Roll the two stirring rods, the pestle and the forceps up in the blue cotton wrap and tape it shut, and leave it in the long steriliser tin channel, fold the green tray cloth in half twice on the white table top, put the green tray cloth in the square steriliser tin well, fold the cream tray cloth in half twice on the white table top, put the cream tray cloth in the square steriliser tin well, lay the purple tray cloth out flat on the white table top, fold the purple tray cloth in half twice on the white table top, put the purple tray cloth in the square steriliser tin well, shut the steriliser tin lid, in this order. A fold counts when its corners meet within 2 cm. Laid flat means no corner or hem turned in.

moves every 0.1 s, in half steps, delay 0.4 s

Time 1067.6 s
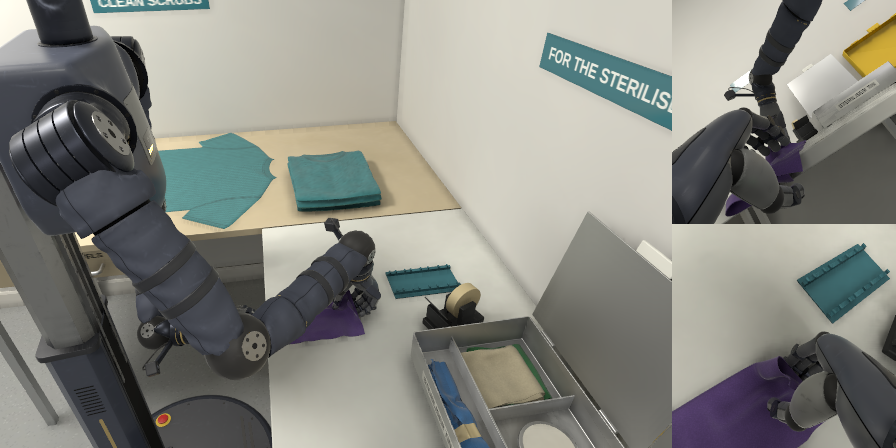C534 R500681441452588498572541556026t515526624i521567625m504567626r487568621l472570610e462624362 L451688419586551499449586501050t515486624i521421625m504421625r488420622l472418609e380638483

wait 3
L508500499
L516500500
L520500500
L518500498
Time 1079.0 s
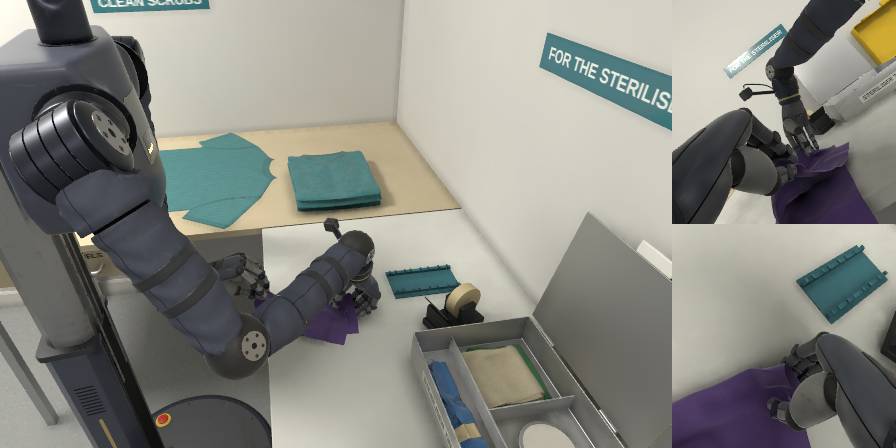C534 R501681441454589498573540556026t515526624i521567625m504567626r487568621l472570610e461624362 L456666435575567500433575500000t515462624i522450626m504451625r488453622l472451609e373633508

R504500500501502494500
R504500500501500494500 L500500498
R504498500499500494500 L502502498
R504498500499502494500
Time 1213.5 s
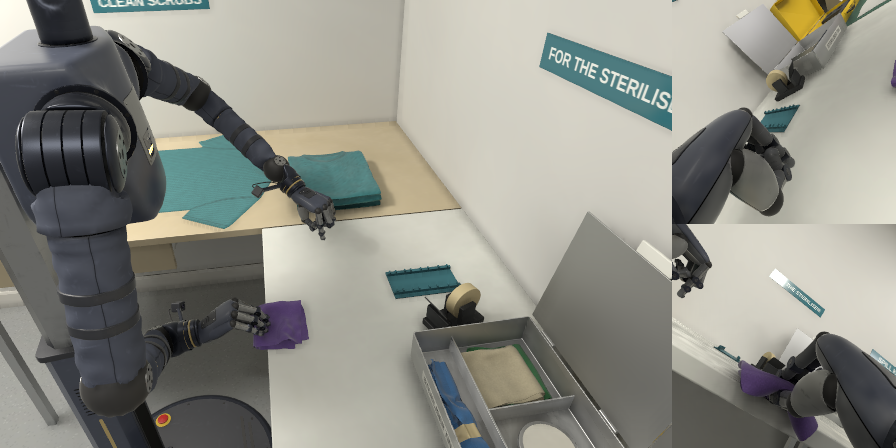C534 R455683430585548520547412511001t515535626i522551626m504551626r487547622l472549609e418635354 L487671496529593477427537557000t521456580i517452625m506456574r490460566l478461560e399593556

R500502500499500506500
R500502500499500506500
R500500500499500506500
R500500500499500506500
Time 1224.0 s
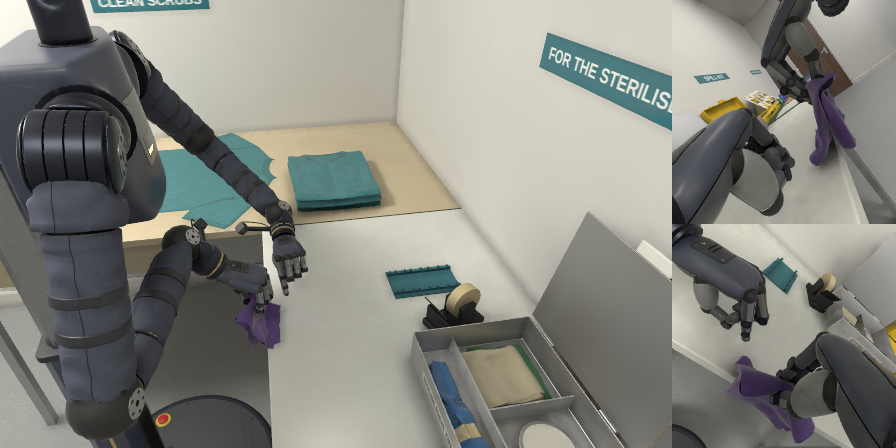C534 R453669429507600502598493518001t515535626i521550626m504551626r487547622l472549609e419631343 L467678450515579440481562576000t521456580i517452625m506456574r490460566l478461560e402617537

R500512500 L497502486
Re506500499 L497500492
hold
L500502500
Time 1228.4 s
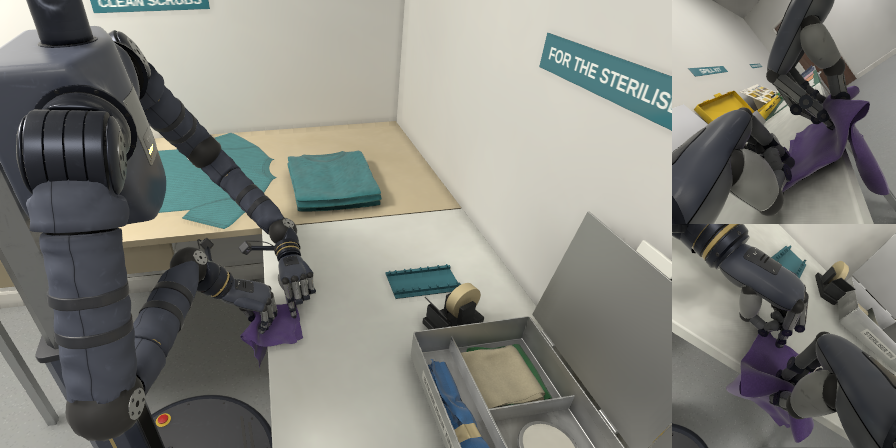C534 R454682430507600501598493518001t515535626i521550626m504551626r487547622l472549609e420631343 L472685438516580442478561577000t521456580i517452625m506456574r490460566l478461560e407623527

R502500500 L502500500500498500500
R506500501 L506500501
R510500501 L512502503502498500500
R516500502 L518502502
R522500504e517500506 L521502504502498502500i500499500
R525500505e519500508 L524500504502496502500
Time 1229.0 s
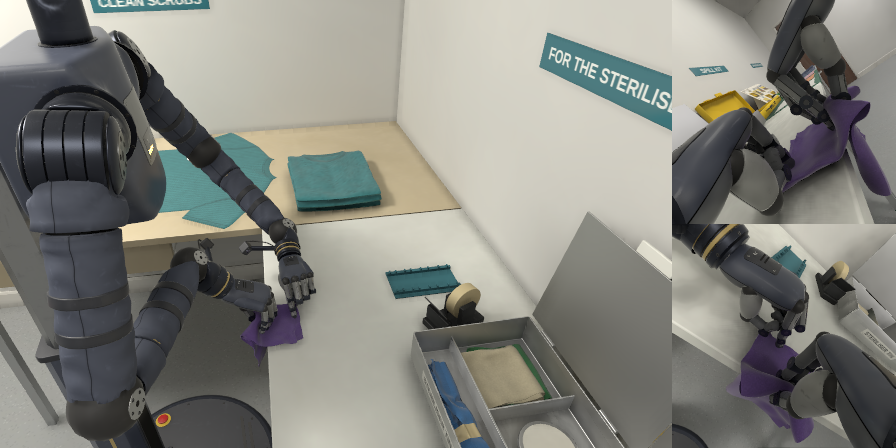C534 R454682430507600502598493518001t515535626i521550626m504551626r487547622l472549609e420631343 L472685438517580442478561576000t521456580i517453624m506456574r490460566l478461560e407623527

R527500505e519502508 L529500505502496500500
R531500505 L533502505502496500500
R533500505 L535502506502494502500
R535500506 L537502506i499497501
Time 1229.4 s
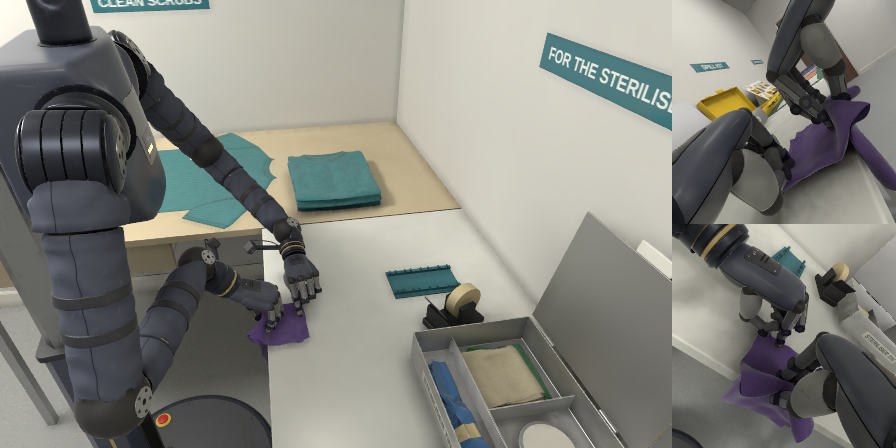C534 R458682430507600502598493518001t515535626i521550626m504551626r487547622l472549609e422631344 L476685439517580443476559577000t521456580i517453624m506456574r490460566l478461560e409622526

R535500506 L537502506502496500500
R535500506 L537502506502494500500i499497501
R537500506 L537500506504494502500
R535500506 L537500506504494502500
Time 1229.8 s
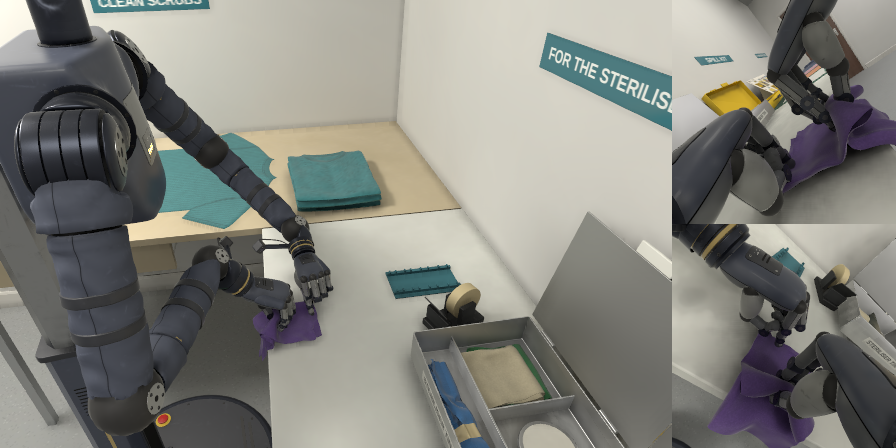C534 R465682431507600501598493518001t515535626i522550626m504551626r487547622l472549609e426632345 L483685441518581445473558577000t521456580i518454624m506456574r490460566l478461560e413622525

R533498507 L535500506
R531498507e523498510 L533500505502496500500
R529500505 L528500503502496500500
R524500504 L525500505502496500500
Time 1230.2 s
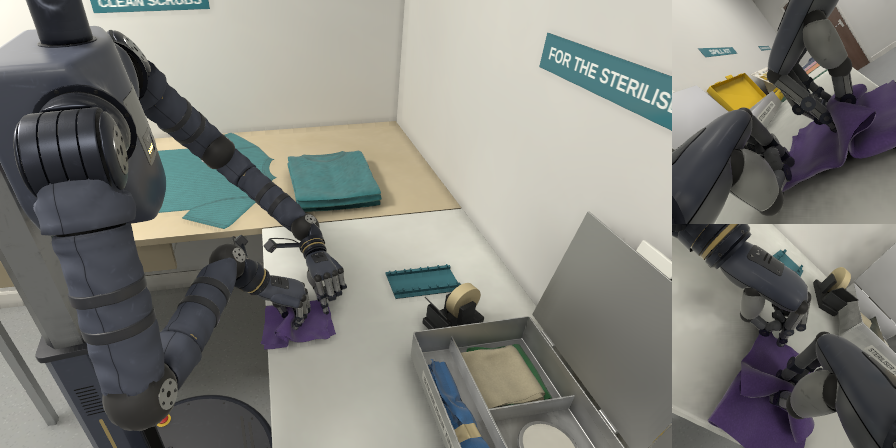C534 R473682433507600501598493518001t515535626i522550626m504551626r487547622l472549609e430632347 L491685442520583447470556577000t521456580i517451625m506456574r490460566l478461560e418621523

R522500504 L522500504502496500500i500501500
R519500504 L518500502
R512498503 L512500503500498500500
R508498501 L508502501i500501500
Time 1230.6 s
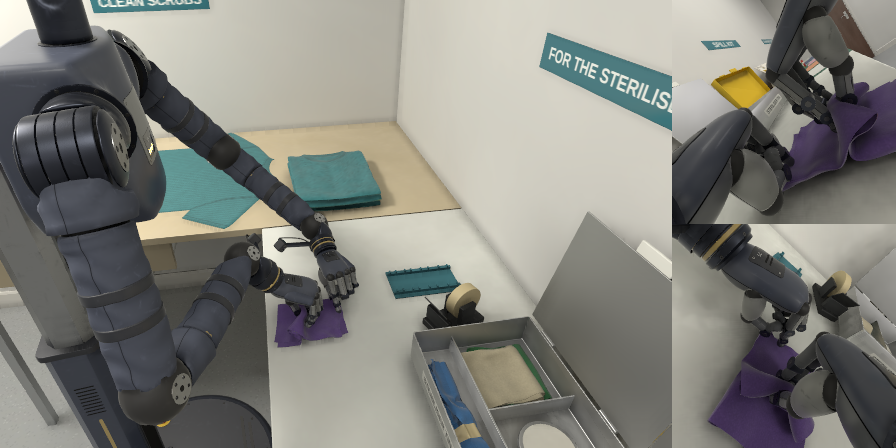C534 R480682434507600501598493518001t515535626i522550626m504551626r487547622l472549609e434632349 L498685443521583449468555577000t521456580i517451625m506456574r490460566l478461560e422620520

L504500500
hold
hold
R500500500r500501500
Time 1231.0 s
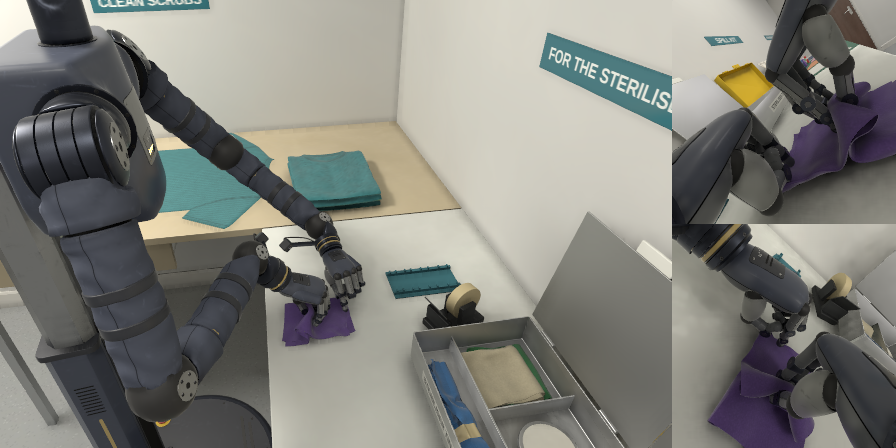C534 R483682435507600501598493518001t515535626i522550626m504551626r487547622l472549609e436632350 L502685444522584450466555576000t521456580i517451625m506456574r490460566l478461560e425620518

R502500500t501509497i499498499m500501499r500506500l499505501
R504498502t500498499i500510501m500511500r500513500l498513501
R506498501t500490499i500513500m500518501r499520500l499520501
R504498502t500489499i500520500m500516500r501514500l501517499
R504498500r501509499
R504496500i500509499r501505500l501505499 L504502502
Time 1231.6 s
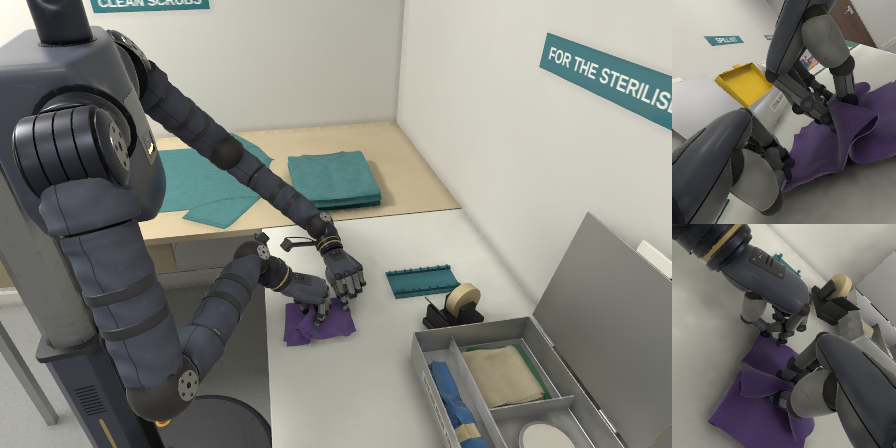C534 R484682435507600502598493518001t515535626i521550626m504551626r487548622l472550610e437632350 L502685444522584450466555576000t521456580i517452624m506456574r490460566l478461560e425620518

R504496502t500499500 L510502503502498502500
R504498502 L516500502502496502500
R504500502i500499500 L521500504
R504498500 L522502504502496500500
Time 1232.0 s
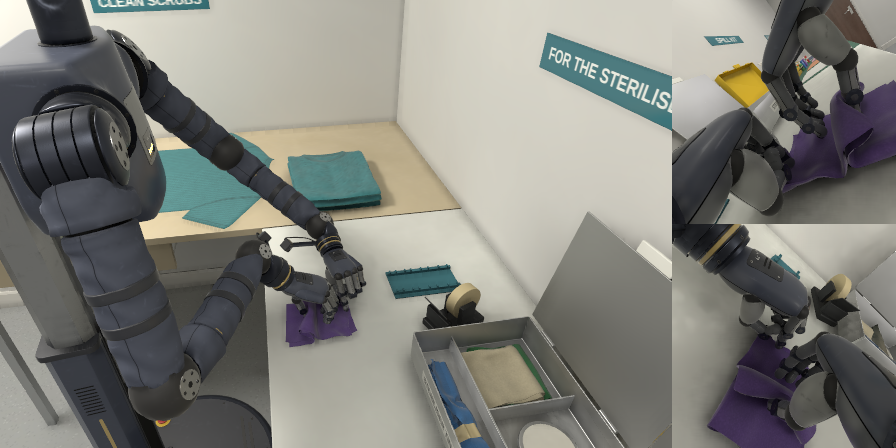C534 R485681435507600502598493518028t515525624i521567626m504569626r488566622l472569610e437632351 L502685444522584450466555576000t521456580i517452624m506456574r490460566l478461560e425620518

R504498500 L522502504502496502500
R504498500 L524500504502496502500i500499500
L524500504502496500500
L522502504502496500500
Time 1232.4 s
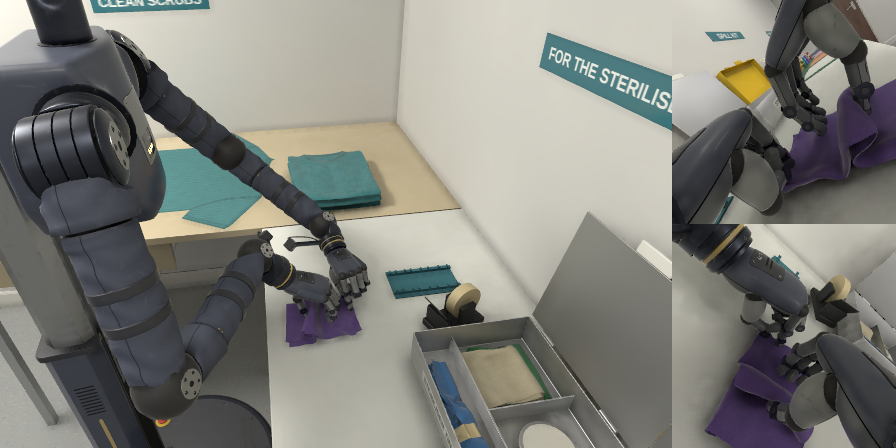C534 R486681435507600501598493518031t515524624i521570625m504570626r488570622l472572609e438632351 L505685444522584451464554576000t521456580i517453624m506456574r490460566l478461560e427619517

L519502504502496502500
L512502503
L508502501i499497501
hold
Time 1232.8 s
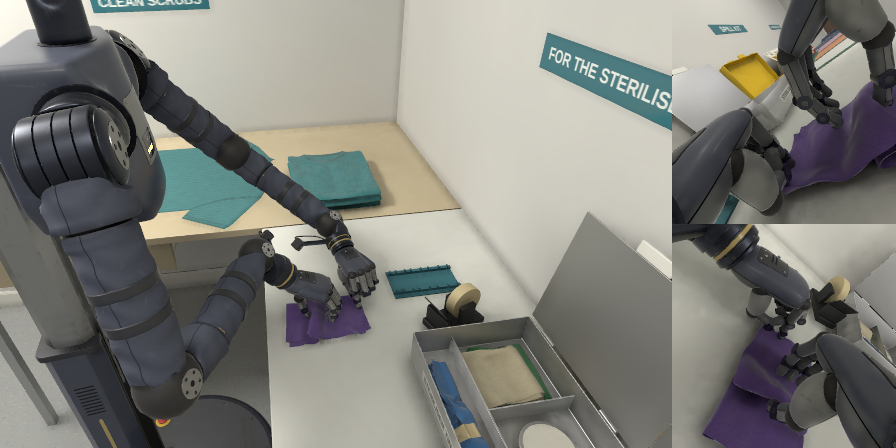C534 R486680435507600501598493518030t515524624i521569625m504570626r488570622l472572609e438632351 L510685445523585453462553576000t521456580i518454624m506456574r490460566l478461560e430618515

L502502500i499496501
hold
hold
R500498500500500498500 Li499495501
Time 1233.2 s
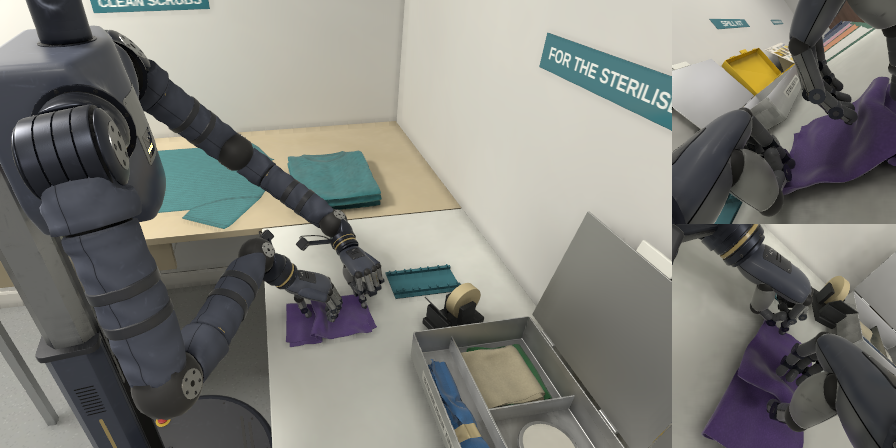C534 R486680435507600502598493518030t515524624i521569625m504570626r488570622l472572609e438632351 L513685446523586454460552576000t521456580i518454624m506456574r490460566l478461560e432617513

R498498500501500494500
R496498500501500492500 Li499494501
R496500498501500492500 Li499494501
R496500498501500492500 Li499494501
R496498498501500492500 Li499494501
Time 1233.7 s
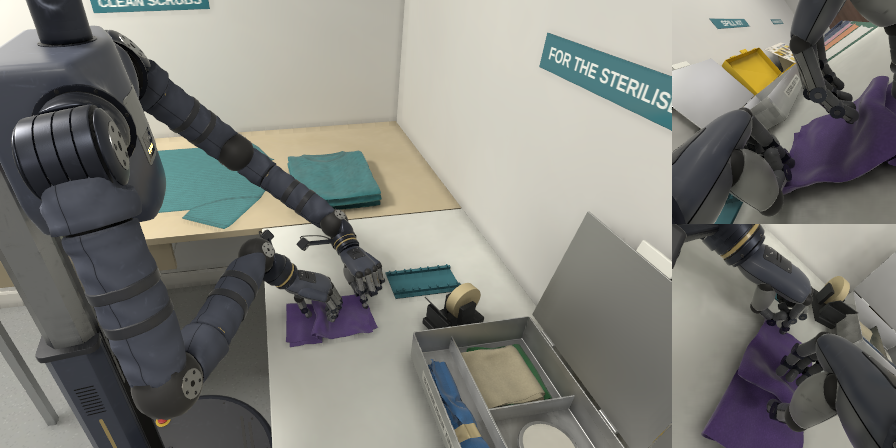C534 R486680435508600501598492518030t515524624i521569625m504570626r488570622l472572609e438632351 L514685446524586454460552576000t521456580i517453624m506456574r490460566l478461560e432617513

R496498498503502492500 Li499494501
R496498498503502490500 Li499495501
R496500498501500490500
R496500500501500492500
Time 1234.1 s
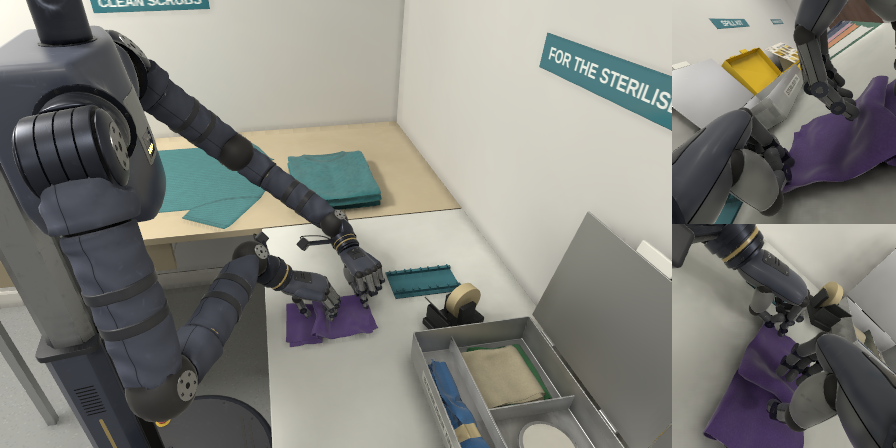C534 R486680435514599502597486518030t515524624i521569625m504570626r488570622l472572609e436632350 L514685446524586454460552576000t521456580i517451625m506456574r490460566l478461560e432617513

R496500500501500492500
R496498498501500492500
R498498498501500492500e501498494 Li499495501
R498498498501500492500
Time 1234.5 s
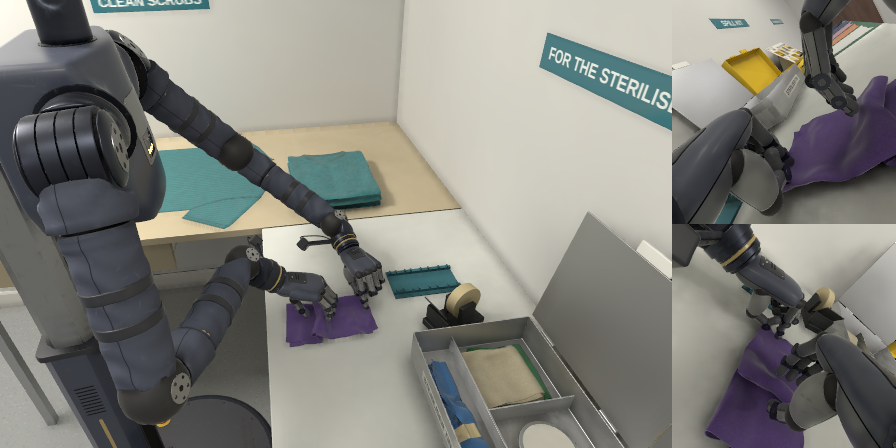C534 R485679435521598504596478517030t515524624i521569625m504570626r488570622l472572609e434632349 L514685446524586454460552576000t521456580i517450625m506456574r490460566l478461560e432617513

R496500498501500492500
R496500500503500492500
R496500500503500492500
R496498498501500492500
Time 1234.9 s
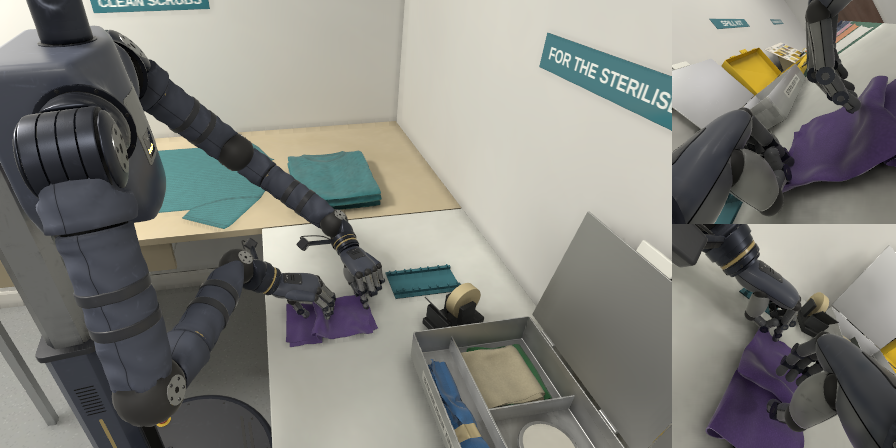C534 R484679435527596505595472516030t515524624i521569625m504570626r488570622l472572609e433632349 L514685446524586454460552576000t521456580i517450625m506456574r490460566l478461560e432617513

R496498498501500492500
R496500498501500492500 L500500500500498500500i499495501
R496502500501500494500
R498502500501500494500
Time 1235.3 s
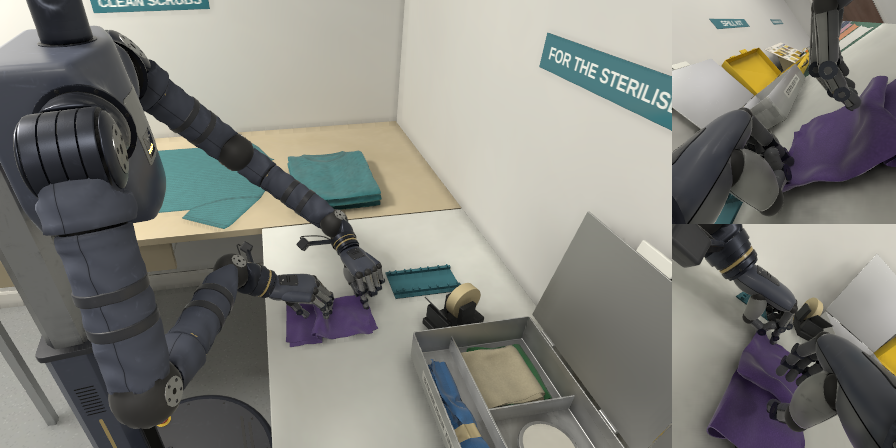C534 R484679435533594506593466516030t515524624i521569625m504570626r488570622l472572609e431632348 L514685446524586454460552576000t521456580i517450625m506456574r490460566l478461560e432617513

R498502498501500494500
R496502498501500494500
R496502498
R498502498502500496500
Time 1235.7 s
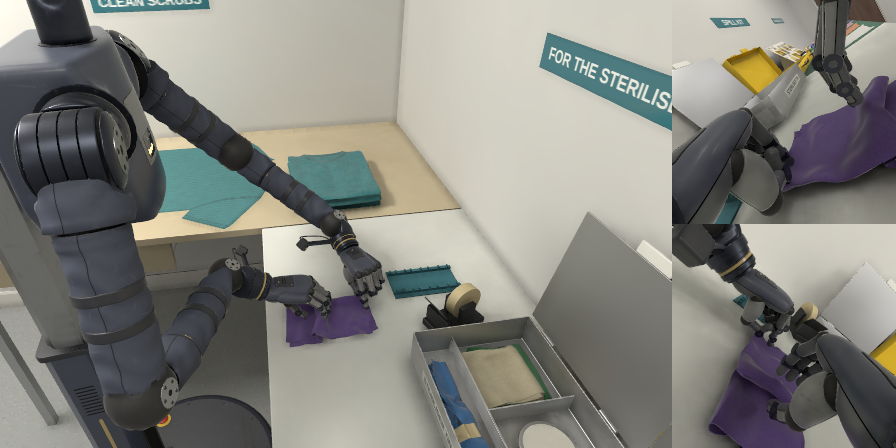C534 R483678434539592507591461516030t515524624i521569625m504570626r488570622l472572609e430632347 L514685446524586454459552575000t521456580i517450625m506456574r490460566l478461560e432618513

R498502498501500494500
R496502500499500494500
R496502500499500494500
R498502498501500494500
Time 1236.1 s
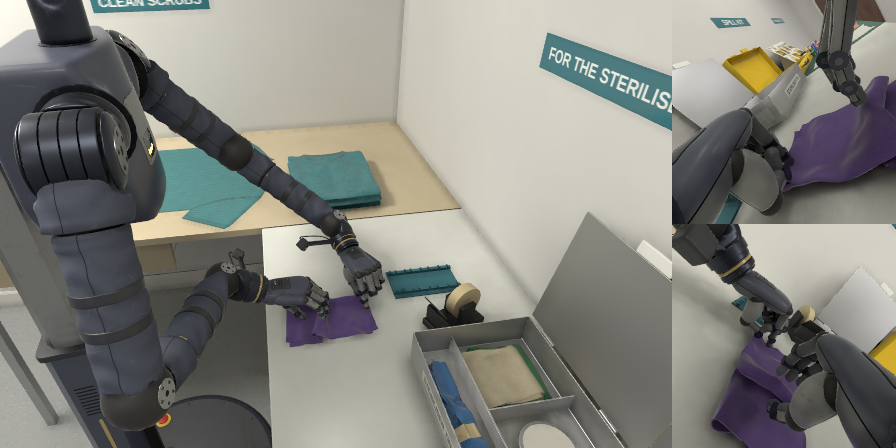C534 R483679434543590508589457515030t515524624i521569625m504570626r488570622l472572609e429632347 L514685446524586454459552575000t521456580i517450625m506456574r490460566l478461560e432618513

R498502498501500494500
R498502498501500494500
R496502498501500494500
R496502498501500494500
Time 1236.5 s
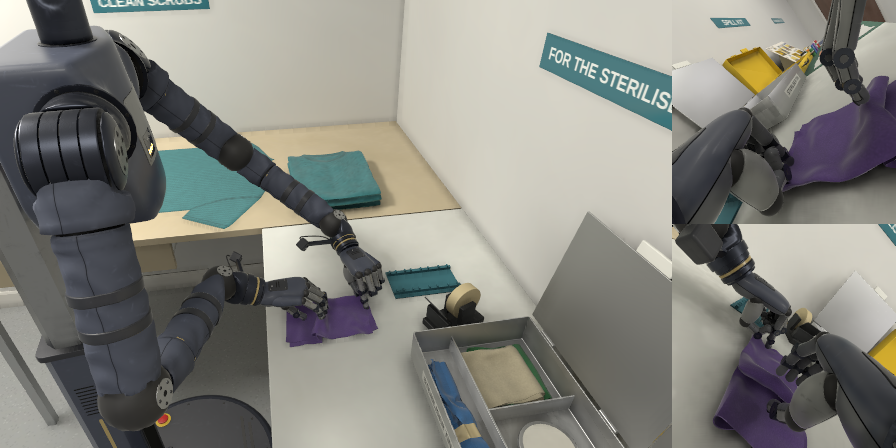C534 R482679434547588508587453515030t515524624i521569625m504570626r488570622l472572609e428632347 L514685446524586454459552575000t521456580i517450625m506456574r490460566l478461560e432618513

hold
R498502500502500496500
R496502498501500494500 Li499496500
R496502498501500494500
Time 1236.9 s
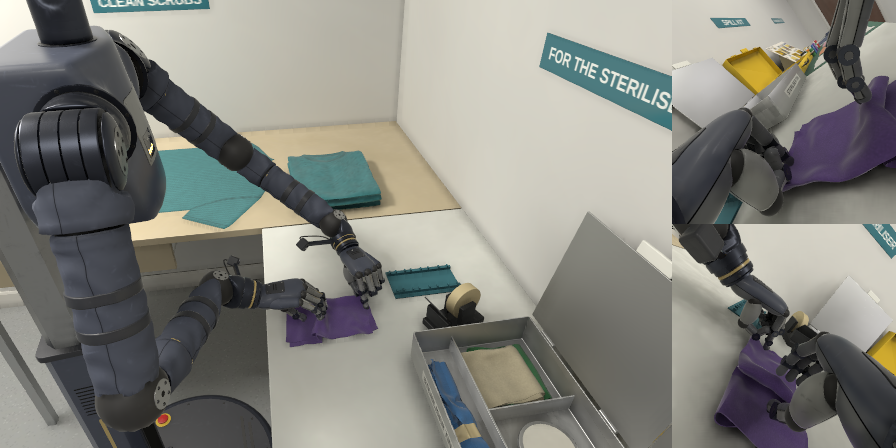C534 R482680434551586509584448515030t515524624i521569625m504570626r488570622l472572609e427632347 L514685446524586454459552575000t521456580i517450625m506456574r490460566l478461560e432618513

R498504500
R500506500500500496500
R500508500
R500510500
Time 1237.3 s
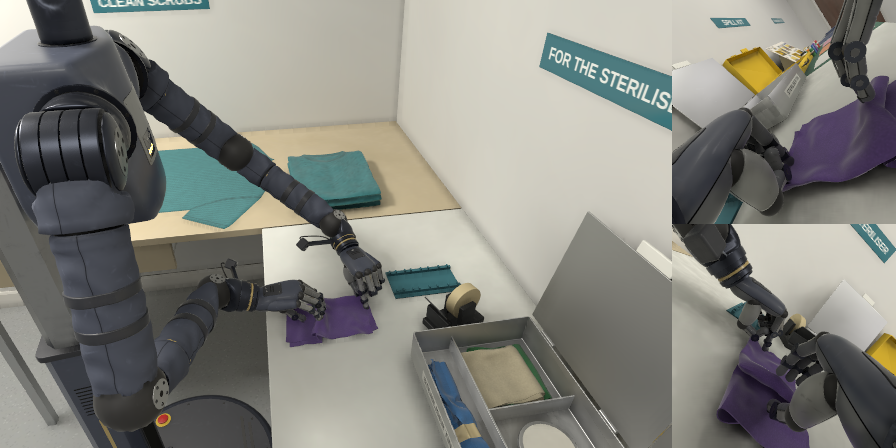C534 R481680434554584510582445514030t515524624i521569625m504570626r488570622l472572609e426632347 L514685446524586454459552575000t521456580i517450625m506456574r490460566l478461560e432618513

hold
hold
hold
R500502498t500497501
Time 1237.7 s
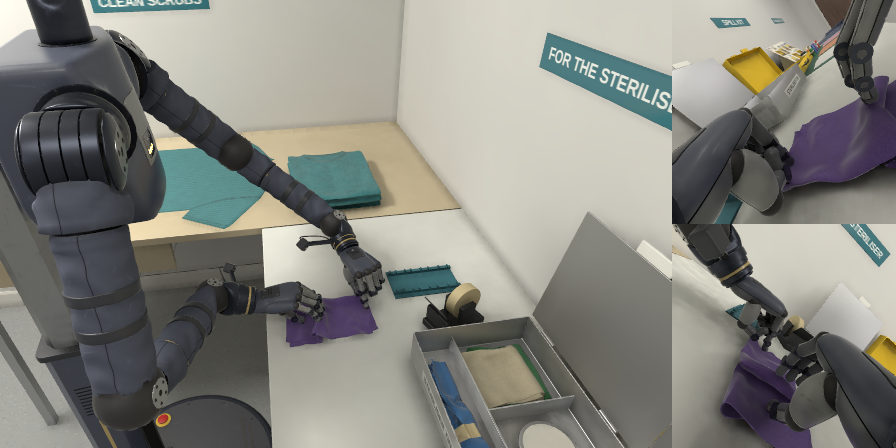C534 R481681434557582510581442514030t515524624i521569625m504570626r488570622l472572609e426633348 L514685446524586454459552575000t521456580i517450625m506456574r490460566l478461560e432618513

R498502498 L502500500
R494502499t501496501
R490502497 L504500502
R486502497t500495501 L504502502
R486502497t500494500 L504502502
R484502498 L504500500
